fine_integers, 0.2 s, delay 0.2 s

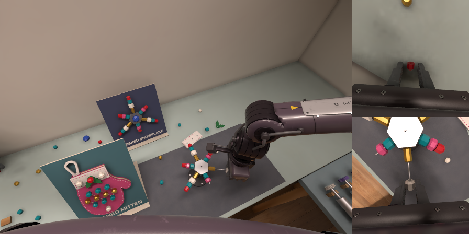R 329 -176 913, 0 0 -100, 100 -9 0, 19. L 337 736 814, 0 0 -100, -85 53 0, 30. Base. Head 2 54. Camera 128 5 1507, 58 1 -81, 3 -100 0
32877,-17599,91254,23137,21206,18,1908,33693,73619,81356,15261,-27438,-5,3026,0,0,0,276,9492

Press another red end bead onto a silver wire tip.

33092,-15493,91251,23134,21215,18,26,33653,73608,81343,15284,-27485,51,26,5,5,2,271,9491
